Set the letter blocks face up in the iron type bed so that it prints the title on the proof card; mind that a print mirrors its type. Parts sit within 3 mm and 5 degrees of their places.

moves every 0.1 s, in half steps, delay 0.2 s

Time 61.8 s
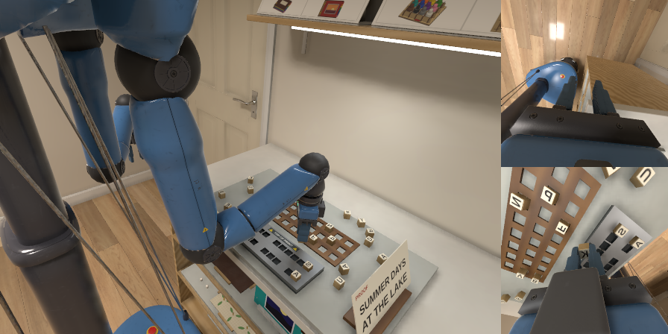C531 R541650405501600500497500400019e480614362 L390651510500600500575500566034e399615434

R386500533501436502500
R400500530501444502500
R417502523501454502500
R438506519501466502500
R458508513501476502500
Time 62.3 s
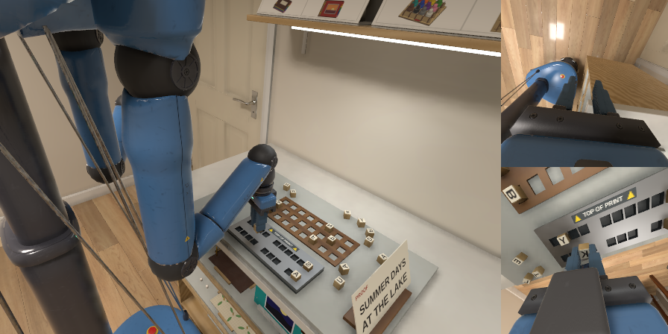C531 R511650413501600500552499415019e467615352 L390651510500600500575500566034e399615434

R477508507501486502500
R489506505
R496504502500498500500
hold
R500500500
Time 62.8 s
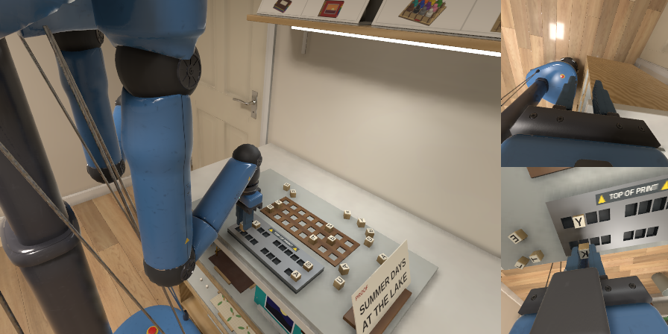C531 R503652416500600500565500424019e466615348 L390651510500600500575500566034e399615434

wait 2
R500510500
R500520500500498500500
R500522500
R500518500
R500516500
